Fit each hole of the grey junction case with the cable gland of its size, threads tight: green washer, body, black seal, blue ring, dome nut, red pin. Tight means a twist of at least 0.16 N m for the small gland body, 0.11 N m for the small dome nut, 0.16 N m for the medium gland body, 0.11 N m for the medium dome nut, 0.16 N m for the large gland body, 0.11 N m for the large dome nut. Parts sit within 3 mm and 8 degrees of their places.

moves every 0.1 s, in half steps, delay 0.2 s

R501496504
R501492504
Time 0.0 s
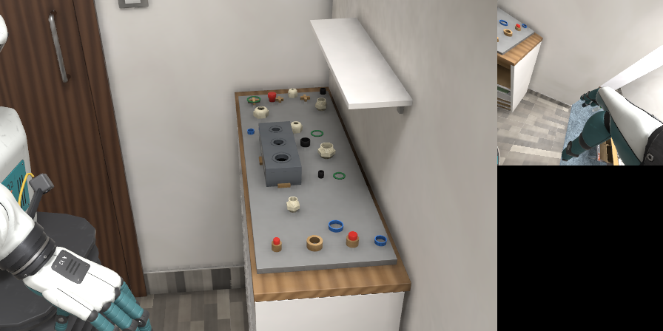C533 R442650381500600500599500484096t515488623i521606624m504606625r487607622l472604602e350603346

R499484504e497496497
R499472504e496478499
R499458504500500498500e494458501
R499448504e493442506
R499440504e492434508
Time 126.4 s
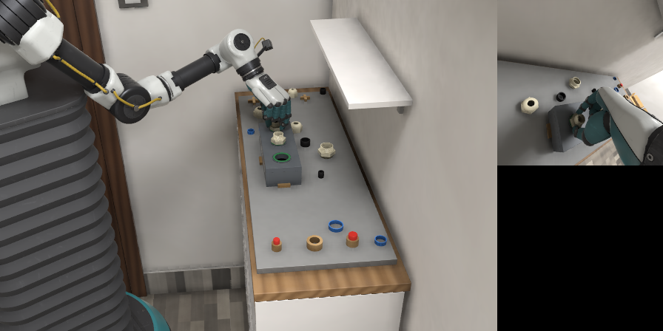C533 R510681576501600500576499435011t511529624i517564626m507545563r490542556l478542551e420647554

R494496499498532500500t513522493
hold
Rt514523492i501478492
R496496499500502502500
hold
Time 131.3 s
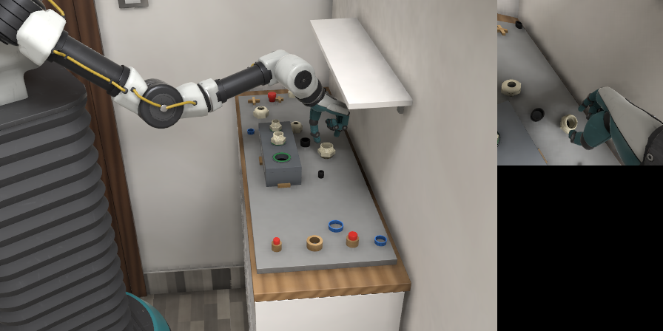C533 R541682562500600500589500545025t515519624i515575625m506543574r490540566l479539559e443639529

R498530500
R496522501
hold
hold
hold
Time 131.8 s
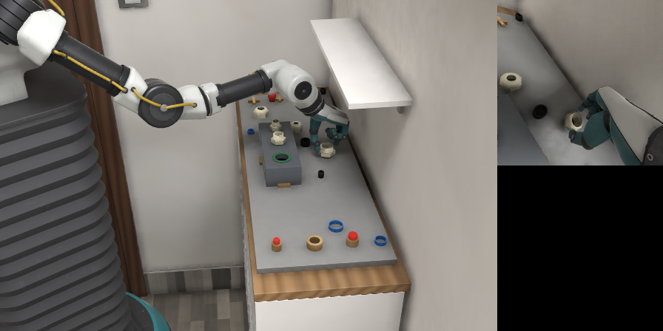C533 R541689562500600500589500545025t515519624i515575625m506543574r490540566l479539559e443639530

Rt500505500i499496500
hold
Ri500496500
Rt500504500i500496500
Ri500496500
Rt500504500i500496500
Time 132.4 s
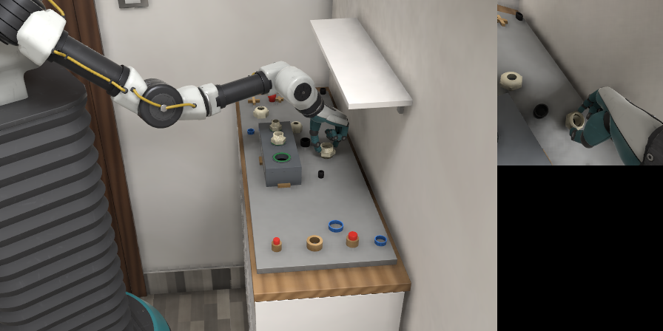C533 R541690562500600500589500545019t515523624i515572625m506543574r490540566l479539559e443639530

Rt500504500i500496500
Rt500501500i500499500
Rt501505499i501494499m500501499r500500499l500500499
Rt501509497i502490497m500500497r500500497l501500497
R496482499t501511497i502489497m500500497
R493458497500498500500t501511497i501489497m500500497r500500497l501501497
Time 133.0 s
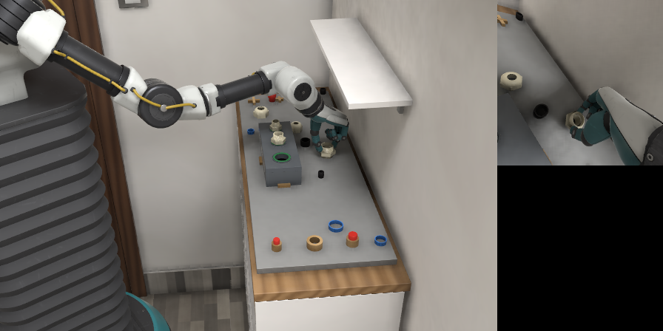C533 R541690562500600500589500545015t515526624i515569625m506543573r490540565l478539559e443639530

R480434486500490500500m500500497r500500497
R458422469500478500500m500500497r500500497l500500498
R436428453500466500500i501490498m500500497r500500497l500500498
R422444446500460500500
R417460443500456500500m500500497r500501497l500501498
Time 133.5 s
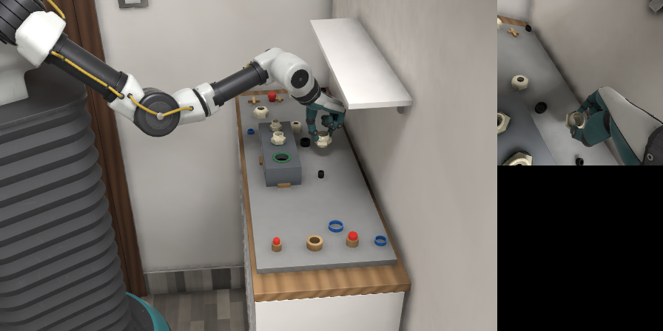C533 R536678558501600500585500553014t515527624i515568625m506543568r490540561l479540555e441642524

R417468441500456502500
R422478446500458502500
R427492451500460502500m500501498r499501499l500501499
R440508464500468502500
R462522478500480502500
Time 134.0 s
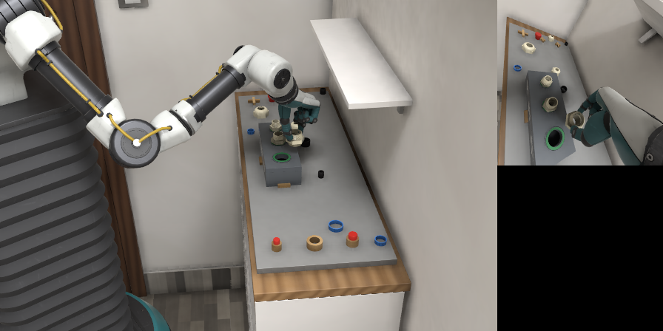C533 R518670545501600500562499579014t516527624i515568625m506543565r491541557l479541552e435645496

R481524490m500501499r500501499
R493516497
R498504500500500502500
hold
hold
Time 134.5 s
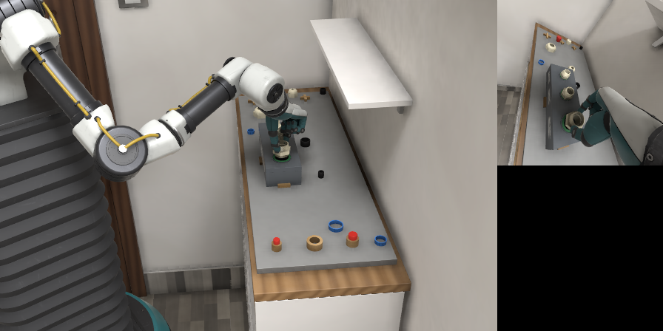C533 R511675540501600500552499586014t516527624i515568625m506545563r490542556l478542551e431642483

hold
R498498500
R499500502
R499504502
R499508502
R498510500
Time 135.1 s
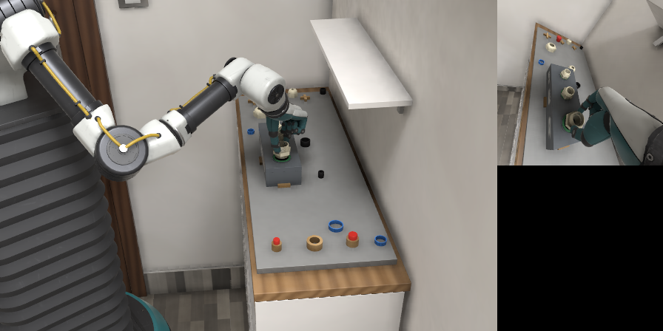C533 R511675541500600500552500586015t516527624i515568625m506545563r490542556l478542551e431642483

R496510501
R496508501
hold
hold
R499498502
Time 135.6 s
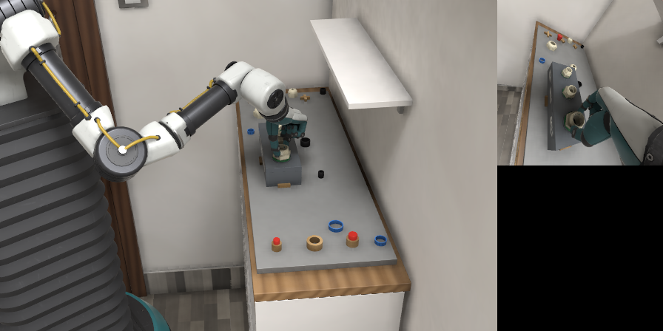C533 R511678541500600500552499586015t516527624i515568625m506545563r490542556l478542551e430643484

hold
hold
hold
R499496502
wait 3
R498498500500502500500
R498500500500512500500t500515496i502485496
R498502500500530500500t500516496i502484496r500501499
R499504502500560500500t501516496i502484495l500500499
R498502500498588500500
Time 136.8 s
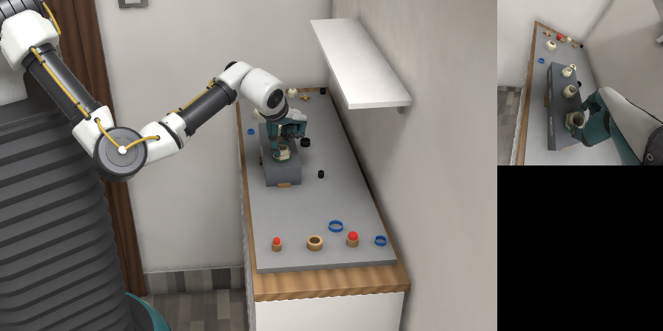C533 R511677541500600501554500584014t515527624i515568625m506545563r490542556l478542551e430644484

R498502500498608500500
R498502500498618500500
R498502500500622500500
R498502500498626500500
R498502500498626500500
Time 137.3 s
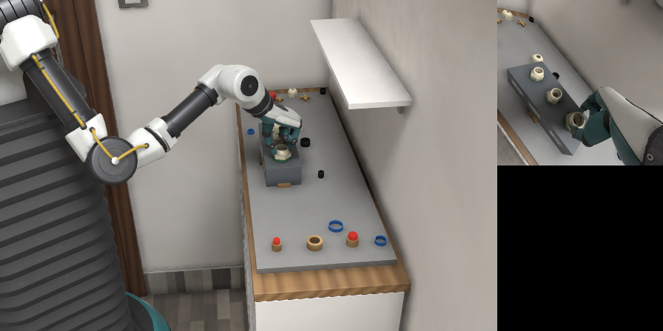C533 R511678541500600501595500530014t514527624i515567625m506545563r490543555l478542551e421654496

R498502500498628500500
R498502500498628500500
R498502500499626502500t503516496i502486497
R498498500496588501500t502508499i501493499
R496492501496532501500t501500500i500501500
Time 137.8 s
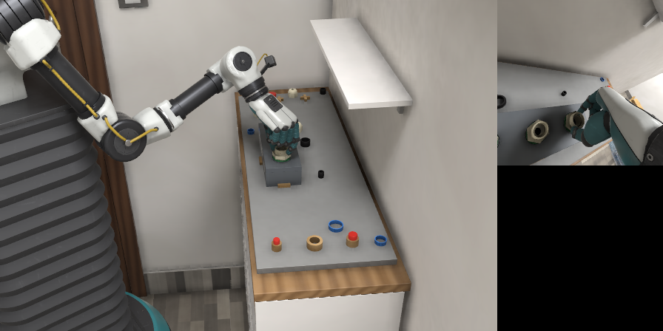C533 R511678541501600502574501432015t514526624i515567624m506545563r490543555l478542551e422655527

R496492501498466500500t500498500i500502500
R496492499500416500500t501497500i500503500
R496494499500386500500t500497500
R496494499500374500500
R498496500500374498500t500498500m500499503r500499502l500499501
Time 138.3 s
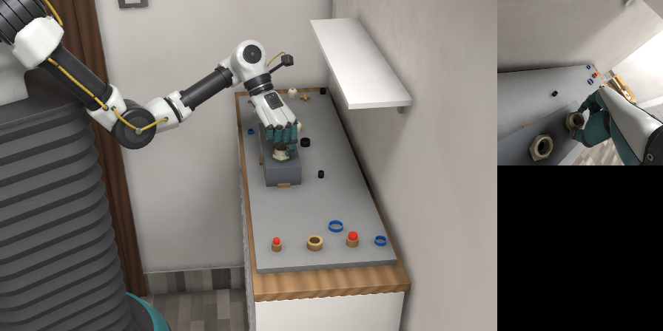C533 R511677541500600500565500424019t514524624i515570625m506545563r490543555l478542551e424654530

R498496500500374498500t501500500m500499506r500496503l501498505
R499496502502376500500r500499505l500499504
R499496502502380500500i500501500m500500506r500499504l501498504
R499496502502384500500t500505500i500496500m500499507r500500507l501499505
R496496501502388500500t500505500i500496500
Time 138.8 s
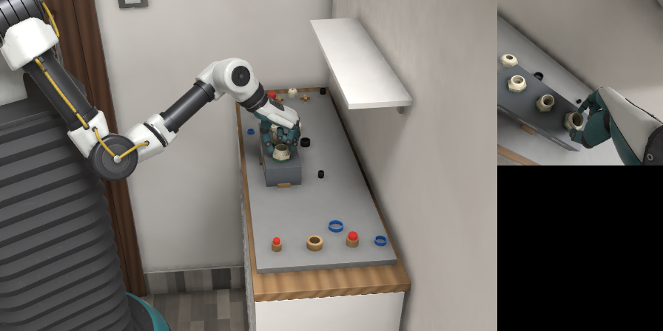C533 R511677540500600499599500517020t515522624i515570625m506544568r490540559l478540554e420656501

R498494500502402501500m500500503
R499494502502450501500t500503499i500497499
R499496502502506501500t500509498i501490498m500500498r500500498l500501498
R497498503502560500500t501516496i502485496m500500497r500500497
R498496500500594500500t501516496i502485496m500500497r500500497l501500497
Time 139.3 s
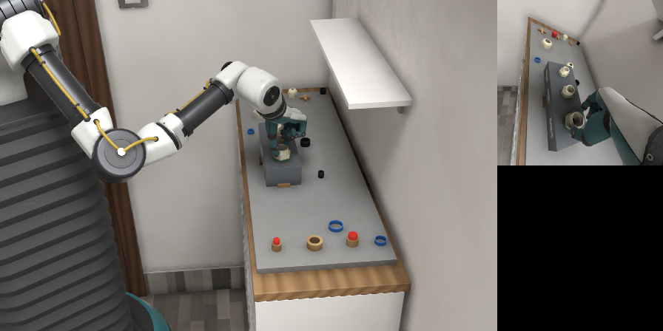C533 R511677541500600500556500583015t515526624i515569625m506543574r490540566l479539559e429644484

R498496500500612500500t503517495i502484496m500500497r500500497l501501498
R498496500500618500500m500500497r500500497l501501498
R499496502500624500500m500500497r500500497l500500498
R500496502498626500500m500500497r500500497l500500498
R500496502498626500500
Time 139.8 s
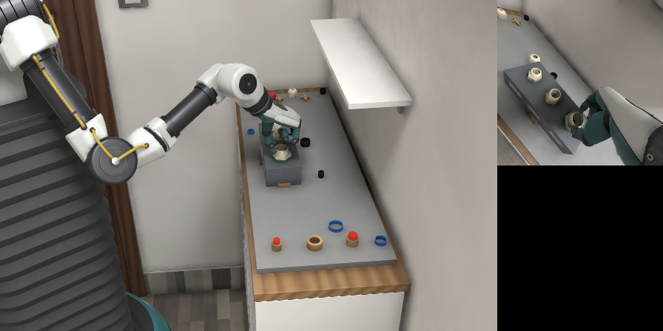C533 R511677541500600501597500526013t515528624i515568625m507543570r490540561l479540555e421655497

R498496500498626500500m500500497r500501497l500501498
R498496500498628500500
R498496500498624500500t502515496i502487496m500500498
R498494500498578500500t501506499i501495499m500500501r500500501
R498494500498518500500t500499500i500501500l500499501
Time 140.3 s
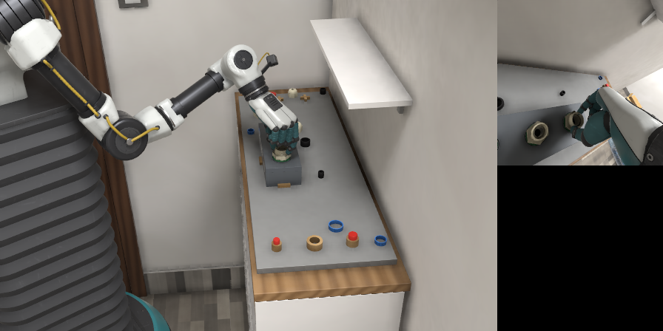C533 R511677541500600501571501430013t515527624i515567625m507543565r490541557l479541552e423655527

R498496500498452500500t501497500i500503500r500499501
R498496499498408500500t501496500i500504500l500500501
R498496499498384500500
R498496499500374500500
R498496500500374500500t500499500m500500503r500500502l500500502
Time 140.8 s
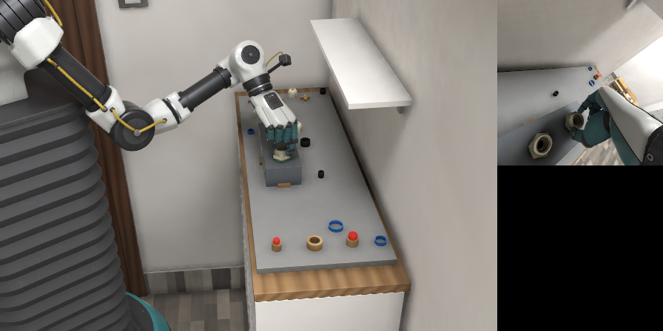C533 R511677541500600500568500426018t515523624i515570625m507543566r491540558l478540553e424654529

R497496503502374500500t500501500i499499500m500500505r500500504l501498503
R497496503502378500500m500500506r500499503l501498503
R497496503502382500500i500499500m500500505r499500506l500499504
R497496503502386500500t500504500i500495500
R499496502502390500500t500504500
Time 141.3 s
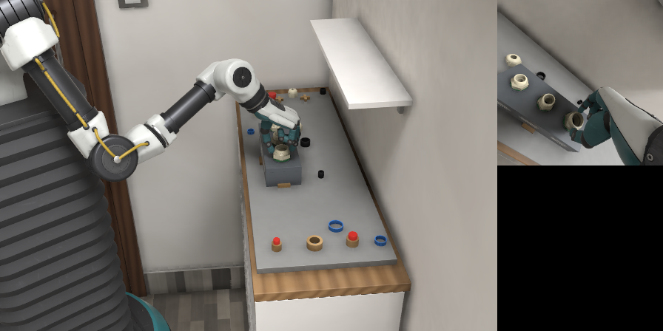C533 R511677540500600499598500521020t515522624i515572625m507543571r491540562l479539556e421655500

R498496500502410500500t501500500i500499500
R498494500502460501500t500505499i501494499r500500499
R498496500502518501500t501511497i502488497m500500497r500500497l501501498
R499498502502568501500t501516496i502483495
R497498503500598500500m500500497r500500497l501501497
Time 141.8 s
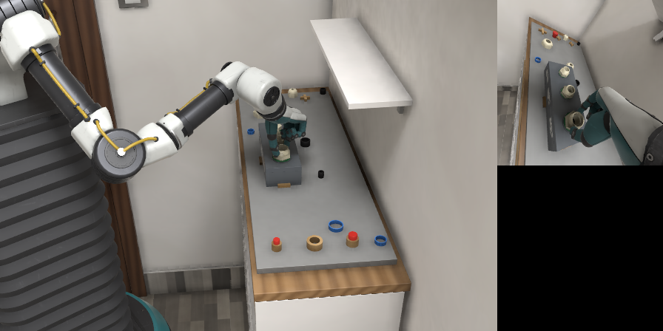C533 R511677541501600500556500583016t515525624i515569625m507543574r490540566l478539559e429644484

R498496500500614500500t502516496i502484496m500500497r500500497
R498496500500620500500m500500497l501500498
R498496500500622500500t503516496m500500497r500500497l500500498
R498498500498626500500i502484495m500500497l500500498
R499498502498628500500m500500497r500501497l500500498
